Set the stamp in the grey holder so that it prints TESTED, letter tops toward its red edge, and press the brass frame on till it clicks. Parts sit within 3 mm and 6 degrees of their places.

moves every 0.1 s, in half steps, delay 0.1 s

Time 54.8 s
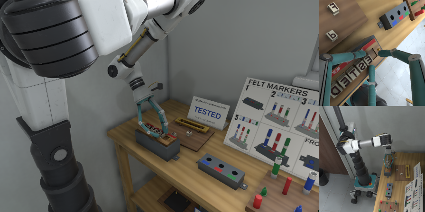C528 R498618415543579457467470411033t500477699i520511699m480512699e518495405

R489466507
R489456509502500501500t500498500i502501500m498501500e495468496
R487450514505496504500
R482448523512492508500t500498500
R473468542525486519500
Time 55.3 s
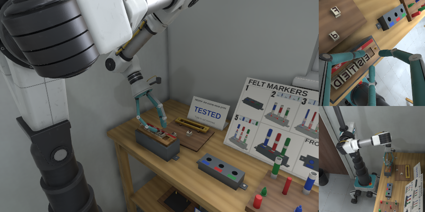C528 R496610417543581460469471409037t500475699i522512699m478513699e518487403

R466490558536480525500
R459510564543476529500
R459520566547474529500
R461524561548474527500
R464524556549476525500
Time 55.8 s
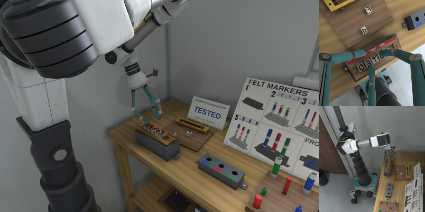C528 R488611432530595492488495401038t500475699i522512699m478513699e528487395

R465526554549478525500
R464528556548476527500
R464534557548474527500e569606435
R462538561549474525500e567636426
R464546564550476521500
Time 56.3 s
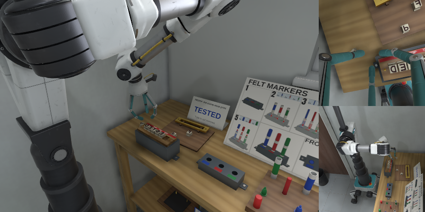C528 R479617448508595531504531405038t500475699i522512699m478513699e541504383

R464550562549476519500
R472550545538482513500e520632439
R483544526525488508500e513612443
R492528512e507574460
Re504536476
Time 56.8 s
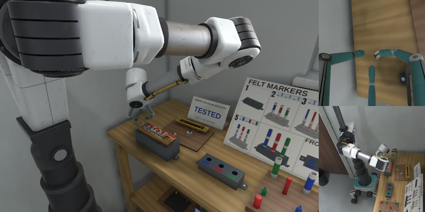C528 R472627460492583556511556418038t500475699i522512699m478513699e545530372

hold
hold
hold
R500512506
R500526513500502500500
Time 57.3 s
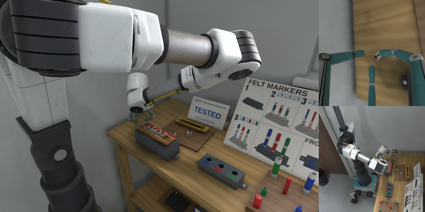C528 R472628461492582557511557419038t500475699i522512699m478513699e545532371

R497534514
R496532511
R497526509
R497522508
R496516505
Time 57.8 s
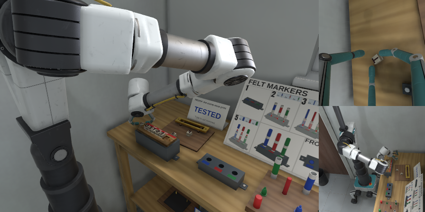C528 R472635464492582557511557419038t500475699i522512699m478513699e543537373

Rt500503500i498499500m502499500
R497504501t500508500i493496500m507496500
Rt500512500i490495500m510494500
Rt500511500i490494500m510494500
Rt500501499i497499499m503499499
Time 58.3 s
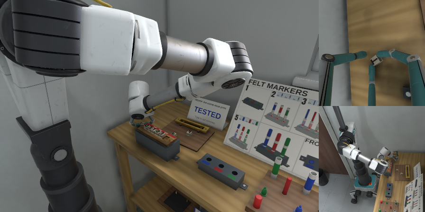C528 R472637464492582557511557419021t500485699i515508700m484508700e542538373

Rt500502498i493497497m507497497
Rt500505497i488495495m512495495
Ri488495495m512494495
hold
hold
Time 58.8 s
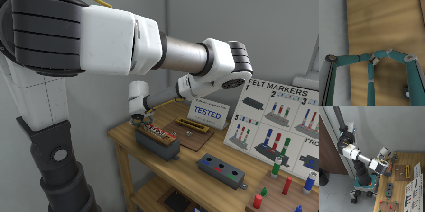C528 R472637464492582557511557419013t500491697i514504698m486505698e542538373

R498496499m511497496
R498490499
R498480499
R498470499m511498497
R498458499
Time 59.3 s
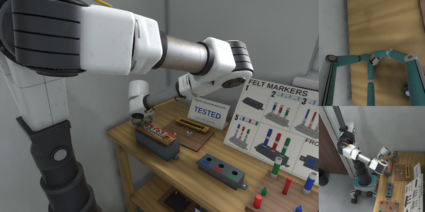C528 R472635464492582557511557419013t500491697i514504698m485505698e543536373

R499444497499504502500
R501430492494510504500
R513424473483534513500
R526428454471558522500
R533442439466576526500
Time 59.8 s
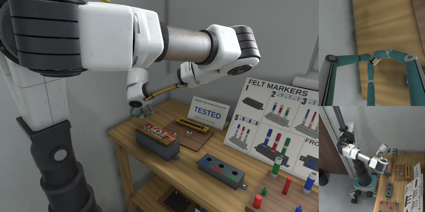C528 R474621461495585553497553415013t500491697i514504698m485505698e546525372

R537458434464584526500
R537470434463588521500
R537476434465590516500i489499497
R534480436469588511500e502480501
R533482439471586505500
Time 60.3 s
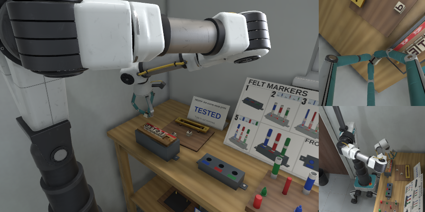C528 R483614445506596529435525428013t500491697i514504698m485505698e548520369

R532484441473584499500
R532488443474584495500
R534490442475586492500
R534490442479588489500m511497496
R536490438480590483500
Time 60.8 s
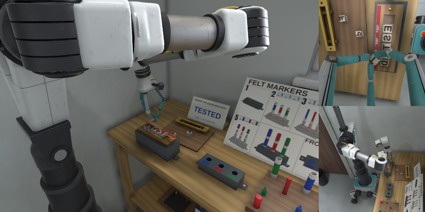C528 R492611429517599501403517481013t500491697i514504698m485505698e548519371

R536492436482590479500e499494504
R537496434484590473500
R536502438485586470500
R526512454490566473500
R516518472494540481500t500502499
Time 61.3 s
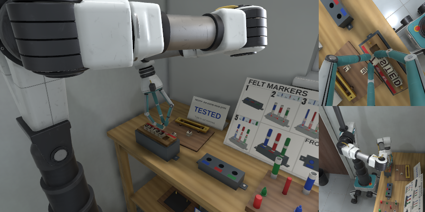C528 R502610413526593474417535542013t500491697i514504698m486505698e547519372

R504514487497518491500m511497497
R499506496
R498500499
hold
hold
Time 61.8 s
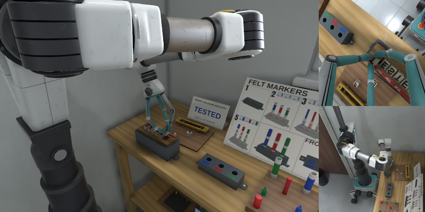C528 R503613410528591469425541551013t500492696i514504698m485505698e547520373

R496506501504498501500
R494514500507496504500
R492520499507496504500
R496520501
R496516501
R497512501
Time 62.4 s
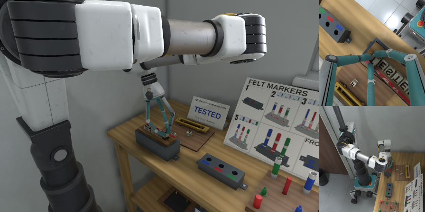C528 R503616411527592473423537551013t500492696i514504698m485505698e547523371

R498508499i489499497
R501504498
R503504499t500501500
R502504501501500498500
R497504501499500491500
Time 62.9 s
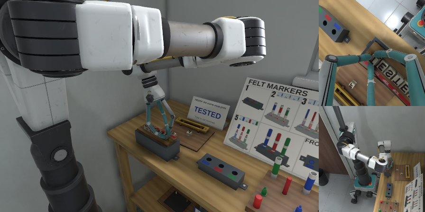C528 R503619411527592473423537551013t500491696i514504698m485505698e547524370

R493504502498502482500t500501499m512497496
R486508504494502473500e462492568
R484510503494502466500t500499500i490500497m509498497e450478586
R486504504496500473500t500498501i493502498m507499498
Ri494501499m505500499
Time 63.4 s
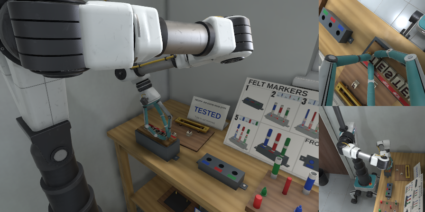C528 R502620411542586470431552551014t500491696i515504698m486505698e539522384

R498496499499500496500t500501500i498500500m502500500
R499494497t500501499i500500501m500501500
Rt500500499i501500500m499500500
Rt500498500i501501500m498501500
R496496501t500497500i501501499
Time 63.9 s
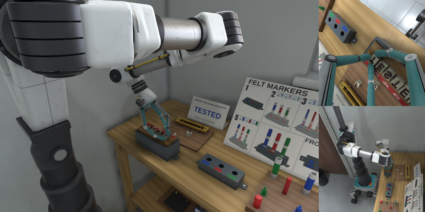C528 R503619411545584469433554550016t500490696i516505699m484506698e539521385

Rt500496500i503502499m497502499
R497496501t500493501i503503500m498502500
Rt500492503i502504501m498503501
Rt500493502i501504501m498503501
Rt500495502m499502501
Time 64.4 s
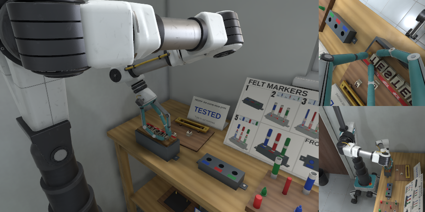C528 R502619411545584469433554550028t500481698i519509699m481510699e539521385

hold
R496496499
R494488500i501501500m500501500e499484504
R491480501e497468509
R488466504e492450516
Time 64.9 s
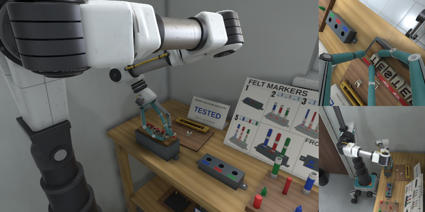C528 R502618411545584469433554550033t500477699i520511699m480511699e538519386

R489458509500502500500t500497500i502502500m497501500e496452511
R497450514506510500500t500491500i507505500m492504500e506458496
R513452525515522501500t500486500i512507500m488507500e518468477
R537470546529544501500t500485500i514508500m487508500e532482456
R556496565542562501500t500490500e538500445
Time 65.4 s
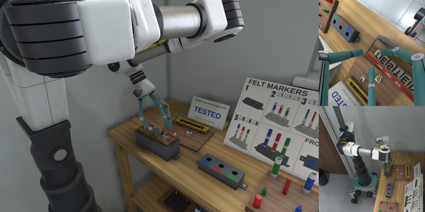C528 R502609415542586471437551559056t500465699i530517699m470517699e540510384

R569518578547576503500m495503500e540518438
R569528583547580505500e534526444
R569532583544584508500
R569532583541584510500
R572536581539586511500
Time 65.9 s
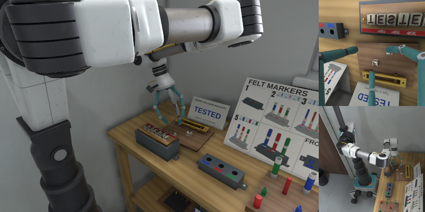C528 R516615433524595482485522596071t500458699i537521699m463521699e547516373

R572536581535586514500
R572538581532588517500e505542479
R566538579528586518500
R552530564520568515500
R536520544513548511500
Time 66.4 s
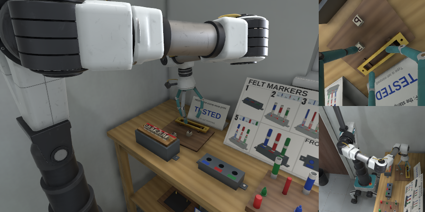C528 R531624452504600496550502587072t500458699i537521699m463521699e547525370

R516508522508524507500
hold
R499498502
R497498501501500498500
hold
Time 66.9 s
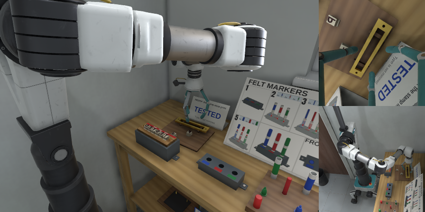C528 R535626457499600500562501578072t500458699i537521699m463521699e547527369

hold
R498510499
R499522497501498498500
R499532497
R496532499
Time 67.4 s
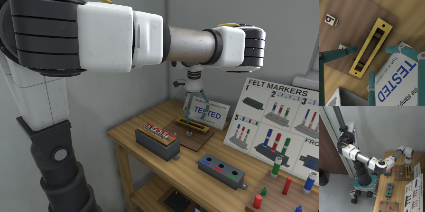C528 R535629457500600500562500578072t500458699i537521699m463521699e547529370

R496528499
R498522499
R500516500
R498512499
hold
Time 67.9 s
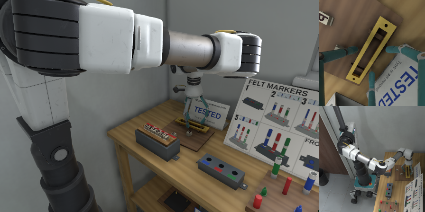C528 R535635457500600500562500579072t500458699i537521699m463521699e546532370

hold
hold
Rt500502500i498499500m502499500
Rt500505500i495497500m505497500
R498500499t500502500i498499500m502499500
Rt500505500i496498500m504498500
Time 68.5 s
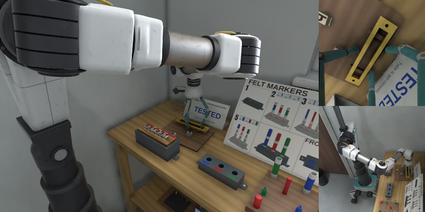C528 R535635457500600500562500579065t500461700i534519699m466519699e546532370

Rt500505500i496498500m504498500
Rt500505500
Rt500505500i496498500m504497500
Rt500501500i496498500m504497500
Rm500499500
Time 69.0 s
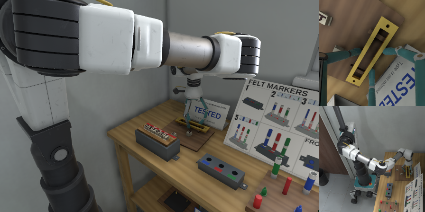C528 R535636457500600500562500579054t500466700i529517699m471517700e545533370

Ri496497500m499500500
Ri496497500
hold
Ri496497500
Ri496496500
Ri496496500
Rt500504499i497497499m504498499
Rt500509498i492494497m510495498
Rm509495498
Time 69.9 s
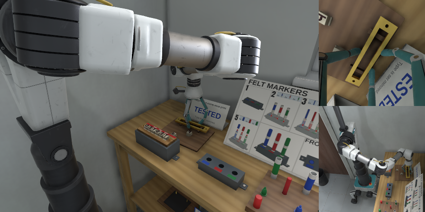C528 R535636457500600500562500579049t500466699i523515700m474516699e545533370

Rt500509499i492493498
Rt500508499i494492498m502496500
Rm501496500
hold
Ri496491498m501495499
hold
R496496501
R496488501
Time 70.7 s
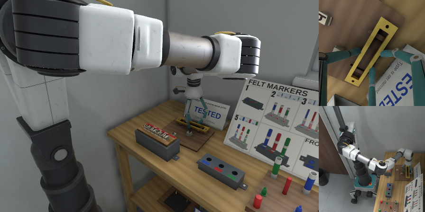C528 R535636457501600500562500579046t500466700i522515699m476515699e545533370

R498480499e504486499
R498468499e507478498
R497460497i497490498m500496499
R483454488
R466454476500502500500
